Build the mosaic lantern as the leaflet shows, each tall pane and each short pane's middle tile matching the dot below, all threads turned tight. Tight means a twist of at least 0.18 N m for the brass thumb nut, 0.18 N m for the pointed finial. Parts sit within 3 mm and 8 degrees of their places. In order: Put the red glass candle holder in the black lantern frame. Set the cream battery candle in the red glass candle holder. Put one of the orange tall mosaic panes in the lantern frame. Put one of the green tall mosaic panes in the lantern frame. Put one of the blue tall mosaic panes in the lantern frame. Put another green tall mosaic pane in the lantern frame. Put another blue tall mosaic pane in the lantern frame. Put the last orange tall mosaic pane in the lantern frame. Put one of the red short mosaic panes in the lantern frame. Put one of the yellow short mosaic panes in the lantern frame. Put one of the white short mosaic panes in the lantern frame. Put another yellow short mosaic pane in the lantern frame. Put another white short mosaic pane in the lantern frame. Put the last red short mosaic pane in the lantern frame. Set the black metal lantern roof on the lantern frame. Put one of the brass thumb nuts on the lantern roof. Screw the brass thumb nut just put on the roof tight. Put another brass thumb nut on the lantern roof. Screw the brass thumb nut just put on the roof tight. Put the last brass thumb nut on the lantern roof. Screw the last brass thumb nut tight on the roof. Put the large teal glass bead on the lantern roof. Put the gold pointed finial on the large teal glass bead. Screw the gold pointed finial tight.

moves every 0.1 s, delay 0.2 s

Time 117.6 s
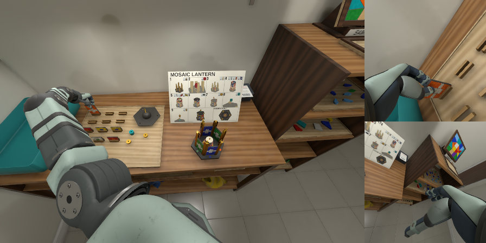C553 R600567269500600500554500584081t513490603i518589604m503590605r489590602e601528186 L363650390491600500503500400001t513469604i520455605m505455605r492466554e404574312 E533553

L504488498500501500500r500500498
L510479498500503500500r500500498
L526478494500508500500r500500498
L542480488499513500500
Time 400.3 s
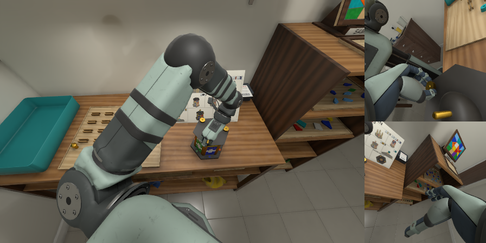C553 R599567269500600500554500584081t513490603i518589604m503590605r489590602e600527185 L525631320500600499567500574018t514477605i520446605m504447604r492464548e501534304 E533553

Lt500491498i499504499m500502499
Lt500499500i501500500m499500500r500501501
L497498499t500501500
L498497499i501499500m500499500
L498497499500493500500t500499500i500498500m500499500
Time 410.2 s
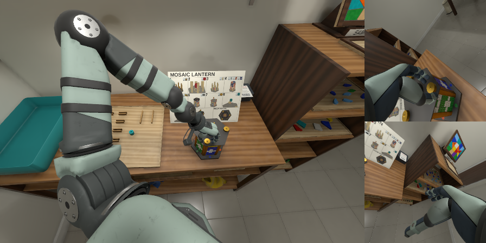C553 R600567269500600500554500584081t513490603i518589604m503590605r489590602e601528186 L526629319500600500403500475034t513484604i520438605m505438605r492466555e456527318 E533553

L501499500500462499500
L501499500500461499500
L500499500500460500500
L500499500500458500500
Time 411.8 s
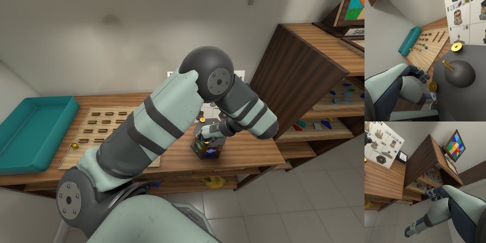C553 R599567269500600500554500584081t513490603i518589604m503590605r489590602e600527186 L526629320500600500600500503034t513484604i520438605m505438605r492466556e509539301 E533553

L497503499500484500500e496507510
hold
hold
hold
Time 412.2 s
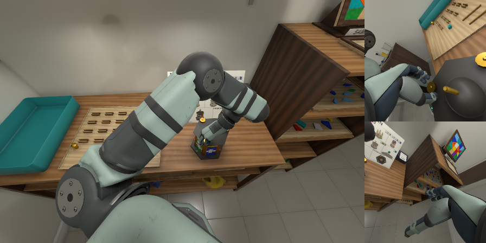C553 R599567269500600500554500584081t513490603i518589604m503590605r489590602e600527185 L526630320500600499591501542034t513484604i520438605m505438605r492466556e507542305 E533553

hold
hold
hold
Li500499500
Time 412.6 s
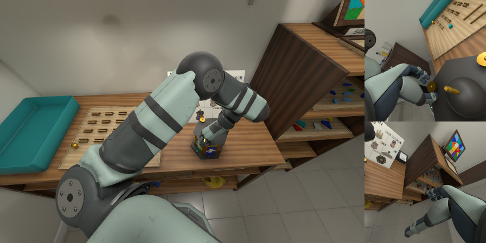C553 R599567269500600500554500584081t513490603i518589604m503590605r489590602e600527186 L526630320500600500591501541034t513484604i520438605m505438605r492466556e507542305 E533553

L499501500t500496500i500503500m501503500
L499503501499500499500t500493500i500507500m501506500
L499503501499501499500t500490500i500510500m500509500
L499502501500502500500t500496500i500504500m500504500
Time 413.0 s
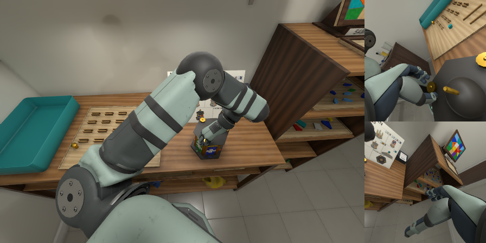C553 R599567269500600500554500584081t513490603i518589604m503590605r489590602e600527186 L526631320500600499591501541030t513482604i520439605m505440605r492466556e507542306 E533553

L498500500500502500500t500502500i500504500m500504500
L498500499500502500500t500495498i499501499m500502499r500500499
L499500499500503500500t501487497i499504499m500504498r500500497
L499500500500505500500t501482495i499506498m499506497
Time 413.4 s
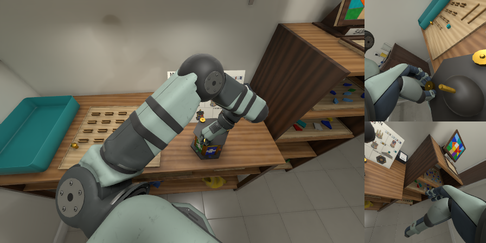C553 R599567269500600500554500584081t513490603i518589604m503590605r489590602e600527186 L526631321500600499592501539021t513479605i520446605m505445605r492466556e507543305 E533553

L499499499500515499500t501484495r500500498
L499499499500527499500i499508498m500508498r500500498
L498499499500539500500r500500498
L498499499501547500500t500486496m500508497r500500498e503485481
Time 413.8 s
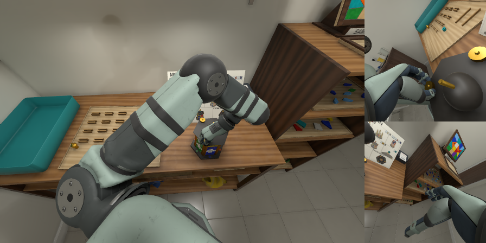C553 R599567269500600500554500584081t513490603i518589604m503590605r489590602e600527185 L526631321500600498598500522018t514476604i520446605m505445605r492466552e509540300 E533553

L499500499500550500500t500485496r500500498e496487492
L499500500500551500500e491486497
L499500500500552499500t499484495r500499498e487485501
L499499499500552499500
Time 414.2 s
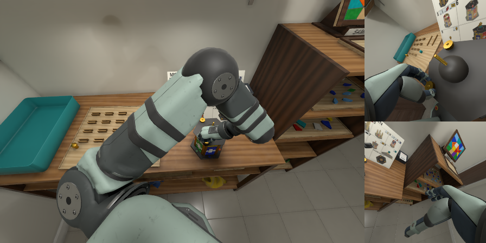C553 R599567269500600500554500584081t513490603i518589604m503590605r489590602e600527186 L526632321499600499588501452018t514476604i520447605m505446605r492466550e508534296 E533553

L499499499500551500500e484483500
L499500499500551500500t499484495r500499499
L499500499500551500500
L499500499500551499500
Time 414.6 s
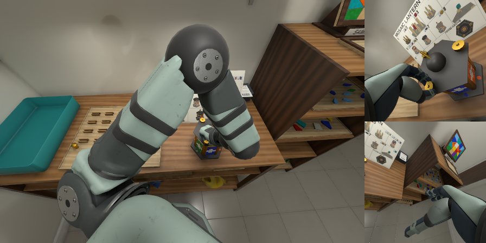C553 R599567269500600500554500584081t513490603i518589604m503590605r489590602e600528186 L526632321498600500527500404017t513476604i520447605m505446605r492465548e501526296 E533553

L499500499500546499500
L498500500500541500500
L498500500500539500500
L498500499500538500500
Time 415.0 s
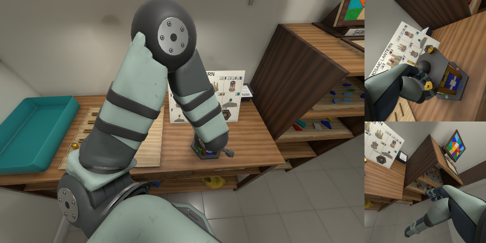C553 R600567269500600500554500584081t513490603i518589604m503590605r489590602e600528186 L527632320499600501455500410017t512476604i520447605m505445605r492464548e485523306 E533553

L498500499500537500500
L498500499499539500500
L498500499500540500500
L498500499500542500500
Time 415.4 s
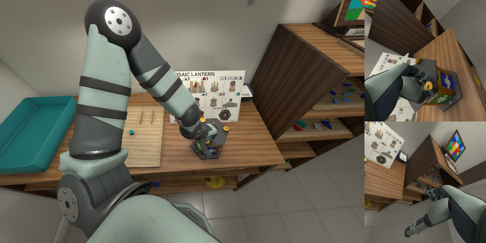C553 R600567269500600500554500584081t513490603i518589604m503590605r489590602e601528186 L527632320499600501414500449017t512476604i520447605m505445605r492464548e459530320 E533553

L498500499500547500500
L498500499500551500500
L499500499500552500500
L499500499500552500500
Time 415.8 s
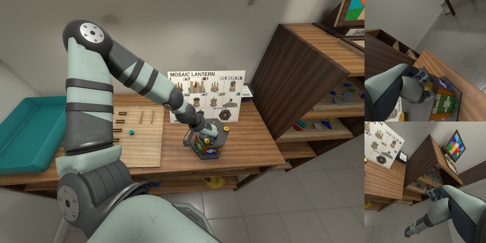C553 R600567269500600500554500584081t513490603i518589604m503590605r489590602e601528186 L526632320500600501401500514017t512476604i520447605m505445605r492464548e449537324 E533553

L499500499500552500500
L499500499500550500500
L499499499500542500500
L499499499500532500500
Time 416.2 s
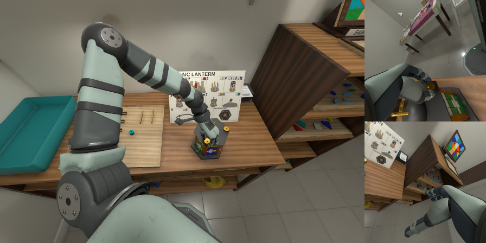C553 R600567269500600500554500584081t513490603i518589604m503590605r489590602e601528186 L526632320501600501441500580017t512476604i520447605m505445605r492464548e464537325 E533553

L499500498500517500500
L498500498
hold
hold
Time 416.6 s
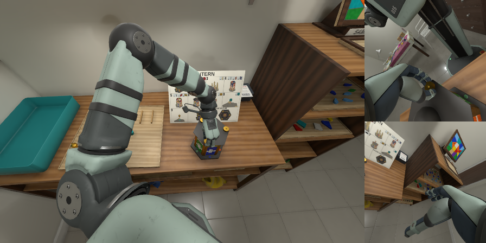C553 R600567269500600500554500584081t513490603i518589604m503590605r489590602e600528185 L526632320501600500476500597017t514477604i520447605m505446604r492464548e472537323 E533553

hold
L499499499t498490498i500504499m500504499
L499498499t500498500i500501500m500501500
L499497499t500501500i500499500m500499500
L499497499500499500500
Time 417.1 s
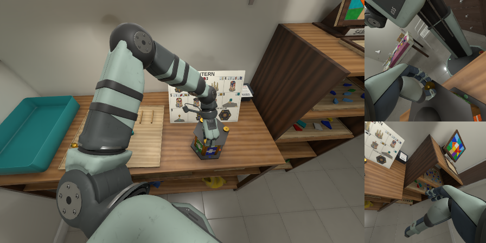C553 R600567269500600500554500584081t513490603i518589604m503590605r489590602e600528185 L526632320501600500476500597018t514477604i520447605m505446605r492464548e472536323 E533553

L499496499500489500500i500499500m500499500
L499495499500477500500t500500499i500499500m500499500
L499495499500466500500t500503500i500496500m500496500
L499496499500459500500t499506500i500493500m500494500r500501503e461502504
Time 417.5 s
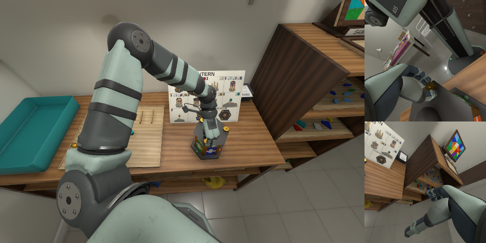C553 R600567269500600500554500584081t513490603i518589604m503590605r489590602e600528186 L526630320501600500464500593021t514479605i520446605m505444605r492464548e466536324 E533553

L499498499501457500500t499505500i500493500r500501504e463503502
L500500499501458500500m500497500r500501505
L500502500500464499500r500501504
L500504500500472499500m501499500r500501504
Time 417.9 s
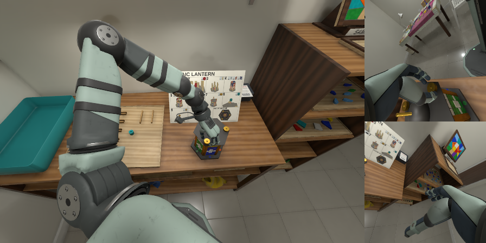C553 R600567269500600500554500584081t513490603i518589604m503590605r489590602e601528186 L526629320500600501417500555032t513484604i520439605m505439605r492465551e452536324 E533553

L500503500500485500500
L500501499500495500500
hold
hold
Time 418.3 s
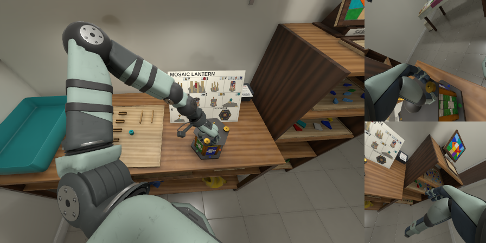C553 R600567269500600500554500584081t513490603i518589604m503590605r489590602e601528186 L526630320500600501403500523034t513484604i520437605m506438605r492466555e449536324 E533553

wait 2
L499500500t500499500i500501500m500501500
L500501501501499500500t500496500i500504500m500504500
L500502500
L499502499t500496500i500505500m500504500
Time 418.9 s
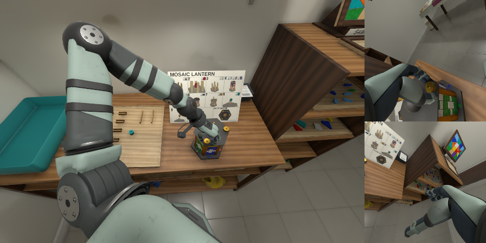C553 R600567269500600500554500584081t513490603i518589604m503590605r489590602e600528186 L526631320501600501403500523033t513484604i520438605m506438605r492466555e449536324 E533553

Lt499497500i500504500m500504500
Lt499497500i500504500m500504500
Lt500497500i500505500m500504500
Lt500496500i500505500m499500500
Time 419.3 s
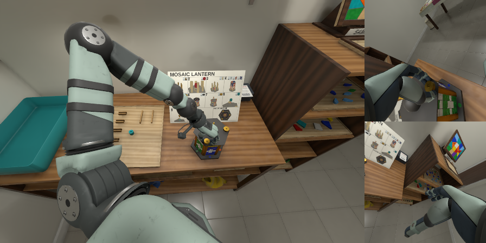C553 R600567269500600500554500584081t513490603i518589604m503590605r489590602e600528186 L526632320500600502403500522023t513479604i520444605m506443605r492466555e449537324 E533553

Lt500496499i500502499m499503499
L499499500500501500500t502483495i499507497m499509496r500500498
L499499500500505500500t503473489i498513495m500514494
L499499500500511500500r500500497
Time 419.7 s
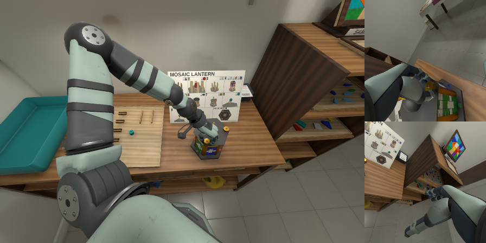C553 R600567269500600500554500584081t513490603i518589604m503590605r489590602e600528186 L526631320500600501403500523019t512477604i520446605m505444605r492466555e449537324 E533553

L499499500500516500500t503473489i498514495m499515494
L499499499500519500500t502473489i497514495m499515494r500500498
L499499499500521500500r500500498
L499499499500521500500t499472488i497515495r500500498
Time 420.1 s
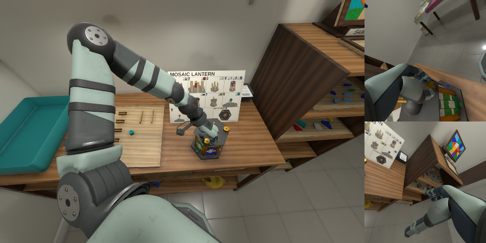C553 R600567269500600500554500584081t513490603i518589604m503590605r489590602e600527186 L526632320500600501409500541016t515475604i521447605m504446605r492466552e451537325 E533553

L499499499500522500500t498471486i498516494m500514493r500500498
L498499499500522500500t497471486r500500498
L498499499500521500500r500499498
L499499499500521500500
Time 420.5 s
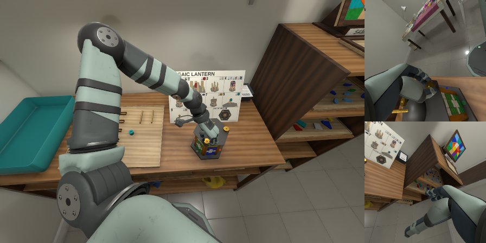C553 R600567269500600500554500584081t513490603i518589604m503590605r489590602e600527185 L526631320501600501427500568015t517475604i520447605m505447605r492466550e458537325 E533553

L499499499500518500500t496472486r500499499
L498499499500513500500
L498499499500508500500t493472487r500499499
hold
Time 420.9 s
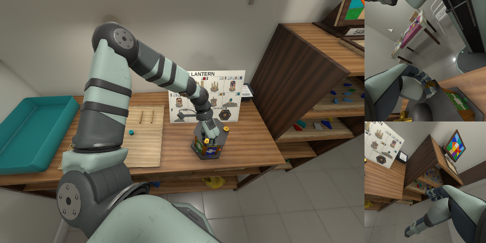C553 R600567269500600500554500584081t513490603i518589604m503590605r489590602e600528185 L526632320501600501449500586015t518474604i520447605m505447605r492465548e464537324 E533553

hold
Lt497479492i498512496m500511496
Lt497492498i499504499m500504499
Lt500501500i500499500m500499500
hold
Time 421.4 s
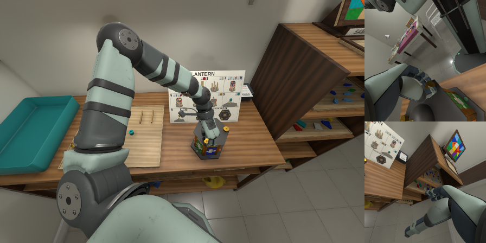C553 R600567269500600500554500584081t513490603i518589604m503590605r489590602e600528185 L526632320501600501453500588016t518475604i519446605m505447605r492464547e465537324 E533553

Li500499500
Lt499500500m500499500
Lt499502500i500497500m500497500
Lt498507500i500493500m500493500r500501503
L499499500t496508500m501492500r500501504
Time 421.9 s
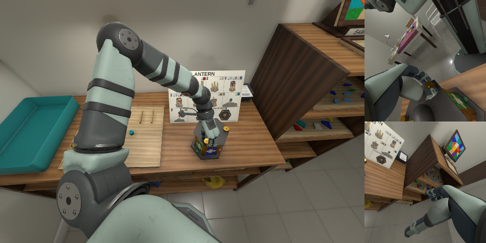C553 R600567269500600500554500584081t513490603i518589604m503590605r489590602e600528186 L526631320501600501453500588021t518477604i519444605m505444605r492464547e465537324 E533553

Lt496505500m501495500r500501505
Lt497502500m500499500r500501505
Lt498500500
hold
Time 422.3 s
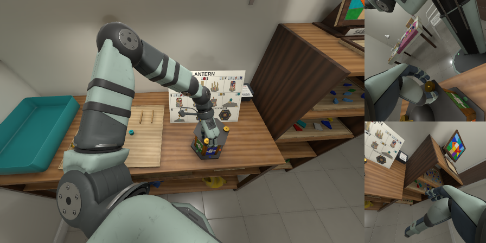C553 R600567269500600500554500584081t513490603i518589604m503590605r489590602e600528186 L526631320501600501453500588034t514484604i519438605m505437605r492466553e465537324 E533553

Lr500500501
Lr500500501
L499499499
L499498499
hold
L499497499
hold
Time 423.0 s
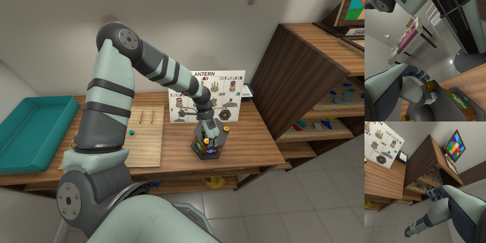C553 R600567269500600500554500584081t513490603i518589604m503590605r489590602e600528186 L526631320501600501453500588034t513484604i519437605m505437605r492466555e465536324 E533553

hold
hold
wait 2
L499489500t499502500i500498500m500498500
L497479502
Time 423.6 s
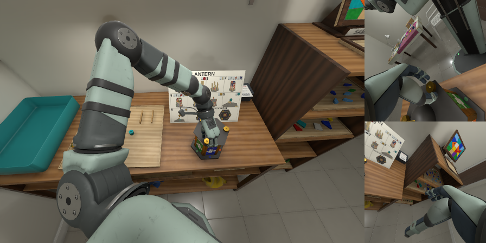C553 R600567269500600500554500584081t513490603i518589604m503590605r489590602e600528186 L526630320501600501453500588034t513484604i519437605m505437605r492466555e465536324 E533553

L487481513500496499500
L475487525500493500500
L465494534500490500500e470502502
L458499539500488500500e466506502
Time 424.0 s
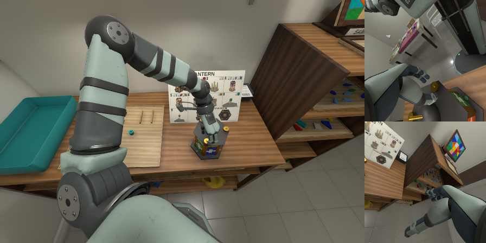C553 R600567269500600500554500584081t513490603i518589604m503590605r489590602e600528186 L522624325501600501449500586037t512485604i519436605m505436605r492466555e457533323 E533553

L452500535499487500500
L448501528499486500500
L447505520500486501500
L446511514500486501500
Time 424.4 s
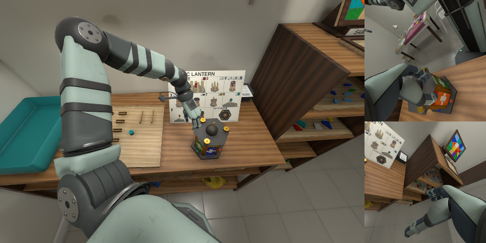C553 R600567269500600500554500584081t513490603i518589604m503590605r489590602e601527185 L503623340502600500434501575037t512486604i519436605m505435605r492466555e441534321 E533553

L450515509500488500500
L456518507500489501500
L458520506500489501500
L459521505500490500500
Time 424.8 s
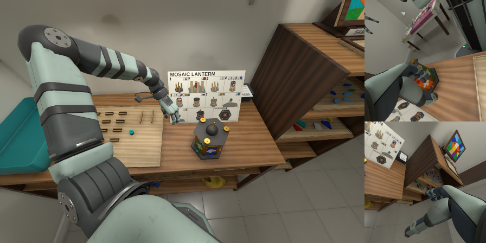C553 R600567269500600500554500584081t513490603i518589604m503590605r489590602e601528186 L480628347502600500420501560037t512486604i519436605m505435605r492466555e428537318 E533553

L459522505501490500500
L459523504500490501500e479516496
L460522504500490501500
L460522504500490501500
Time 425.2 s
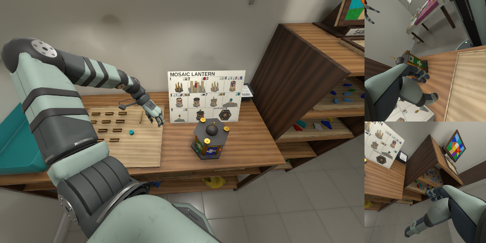C553 R600567269500600500554500584081t513490603i518589604m503590605r489590602e601527186 L462638349501600500411501547037t512486604i519436605m505435605r492466555e417543315 E533553

L460522504500490500500
L460522504500490500500
L461522504500490501500
L462522504500491501500
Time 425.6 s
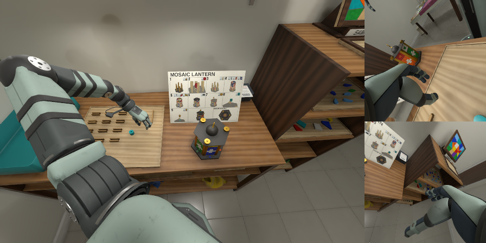C553 R600567269500600500554500584081t513490603i518589604m503590605r489590602e601528186 L444649351501600500405501532037t512486604i519436605m505435605r492466555e410551313 E533553

L469521503500493500500
L477521501500494500500
L488519500
L496516499501499501500
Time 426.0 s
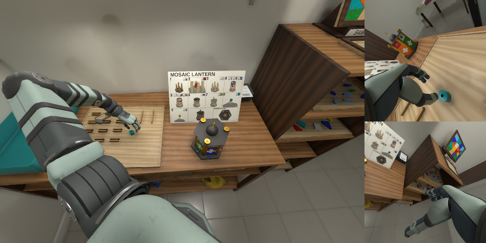C553 R600567269500600500554500584081t513490603i518589604m503590605r489590602e601528186 L429659353501600499402501520037t512486604i519436605m505435605r492466555e406561312 E533553

L500509499
hold
hold
hold
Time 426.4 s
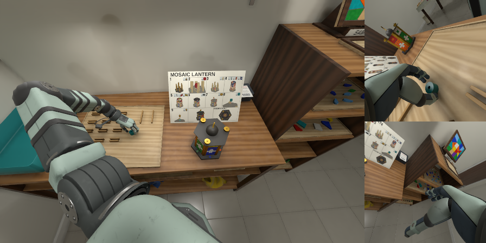C553 R600567269500600500554500584081t513490603i518589604m503590605r489590602e601528186 L426665354500600500402500518037t512486604i519436605m505435605r492466555e406564313 E533553

hold
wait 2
L502498498
hold
hold
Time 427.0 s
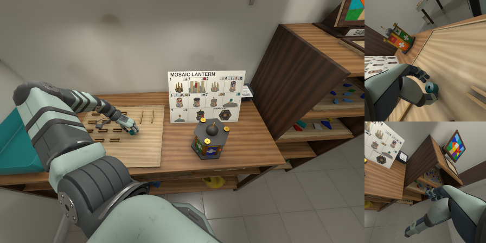C553 R600567269500600500554500584081t513490603i518589604m503590605r489590602e601528186 L427664354500600500402500518037t512486604i519436605m505435605r492466555e406564313 E533553

hold
L500502500t500497501i500503500m500503500
L499504500500499500500t500495501i500505500m500505500
Lt500495500i500505500m500505500
Lt500494500i500506500m500505500
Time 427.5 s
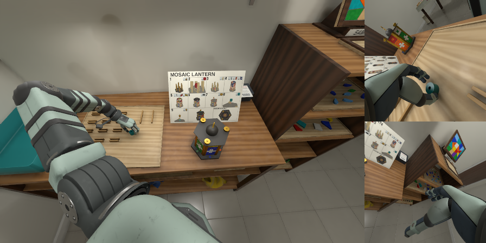C553 R600567269500600500554500584081t513490603i518589604m503590605r489590602e601528186 L427665354500600500402500518035t512484605i519437605m505437605r492466555e406565313 E533553

L500499499t500495500i500505500m500505500
Lt500495500i500506500m500505500
Lt500495500i500506500m500505500
Lt500499500i500502500m500501500
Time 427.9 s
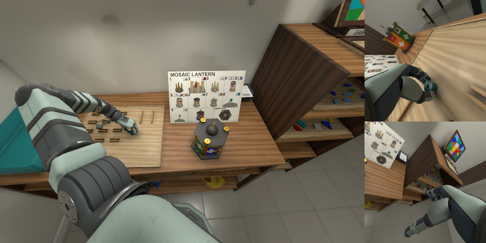C553 R600567269500600500554500584081t513490603i518589604m503590605r489590602e601528186 L426666354500600500401500517022t513478605i520444606m505443605r492466555e406565313 E533553

Lt501494498i500503499m500501499
Lt501489497i499504498m500503498r500500498
Lt501487496i499506498m500505498
Lr500500497
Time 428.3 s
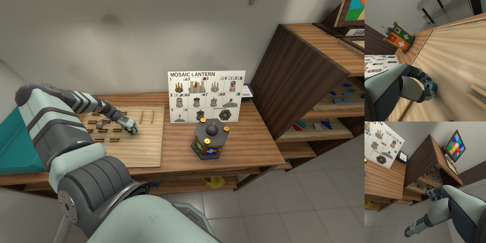C553 R600567269500600500554500584081t513490603i518589604m503590605r489590602e601528186 L426666354500600500401500517020t513477605i520445606m505445605r492466555e405565313 E533553

Li499507498m500505498
L501497499r500500498
L504489499r500500498
L509480499
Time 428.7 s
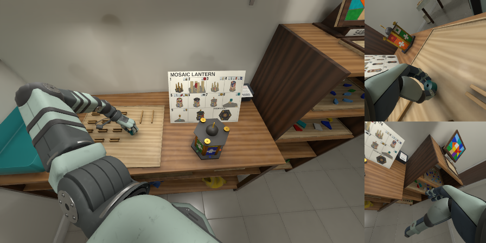C553 R600567269500600500554500584081t513490603i518589604m503590605r489590602e601528186 L426666354500600500401500517019t512476604i520445606m505445605r492466552e406565313 E533553

L522473499500498500500r500500498
L535469498500496500500e507471497
L543465498500495500500r500500498e516465501
L546463499500495500500e523463503
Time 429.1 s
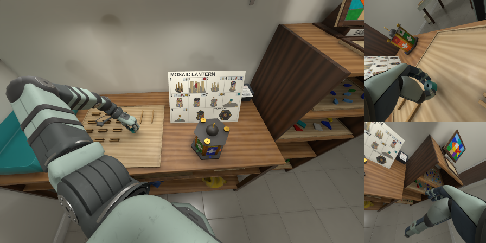C553 R600567269500600500554500584081t513490603i518589604m503590605r489590602e601528186 L434657354500600500401500515018t512476604i520445605m505445605r492466550e407555312 E533553

L546464499500495500500e526465503
L547463499500495499500r500499499e523468499
L546464499500495499500e516475495
L546463499500495499500
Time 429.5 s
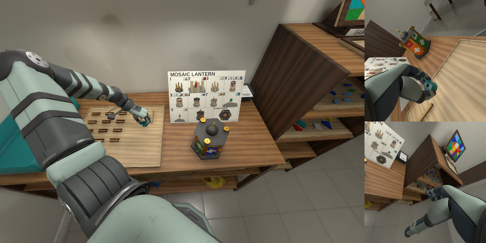C553 R600567269500600500554500584081t513490603i518589604m503590605r489590602e601527186 L454641354500600500400500507018t512476604i520445605m505445605r492466548e417539312 E533553

L546463499500495500500
L546464499500495500500t502489497r500499499
L547466498500495500500
L548467498500495500500
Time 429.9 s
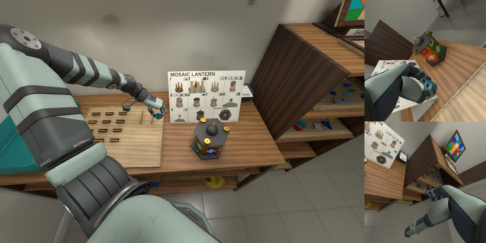C553 R600567269500600500554500584081t513490603i518589604m503590605r489590602e601528186 L475625354500600500400500499018t512476604i520445605m505445605r492465548e424530310 E533553

L550472496500494500500
L552478494500494499500
L553487490501494499500e524495507
L553494486501494500500e527497508
